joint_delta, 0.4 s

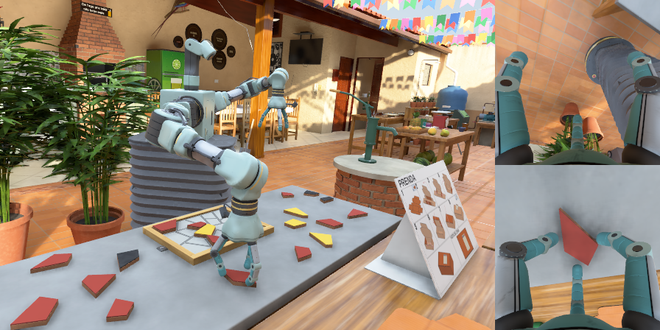R joints 96 86 -112 60 -108 91 118, 322 -731 27, -1 0 -100, 99 14 -1, 63, tips 0 -39 146, 34 20 147, -34 20 147. L joints 116 58 -92 119 -112 125 -56, 391 279 253, 0 0 -100, 26 -97 0, 142, tips 0 82 147, 71 -41 147, -71 -41 147. Torso joints 308. Base. Camera 370 -1457 454, -6 97 -23, 100 8 6

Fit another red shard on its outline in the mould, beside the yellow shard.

R480498496500522469512489t500506500i495496500m505497500
